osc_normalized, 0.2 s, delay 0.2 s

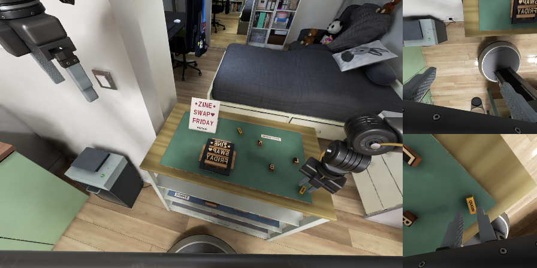R 358 -386 61, 0 0 -100, -72 -69 0, 23. L 409 270 450, 0 0 -100, -52 -86 0, 110. Camera 126 0 636, 64 1 -77, 1 -100 0

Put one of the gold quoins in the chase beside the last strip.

[0.000, -0.003, 0.001, 0.000, 0.000, 0.000, 0.58, 0.000, 0.000, 0.000, 0.000, 0.000, 0.000, -1.00]
